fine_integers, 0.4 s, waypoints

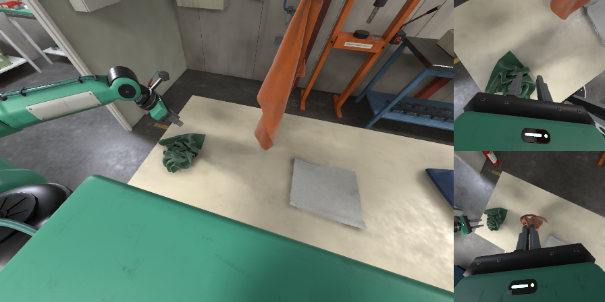R 651 -33 1431, 35 31 -89, 59 -80 -4, 4. L 490 340 1075, 36 -33 -87, -68 -73 0, 30. Base. Head 17 54. Camera 125 24 1491, 55 17 -82, 30 -95 0
65133,-3336,143073,-27407,-8854,-6486,384,49027,33976,107514,26755,-10481,6976,3029,0,0,0,3018,9510

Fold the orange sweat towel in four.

65521,-3717,142988,-27821,-6209,-5894,0,49954,31813,107942,26254,-10281,7875,3029,-2,2,2,3013,9509
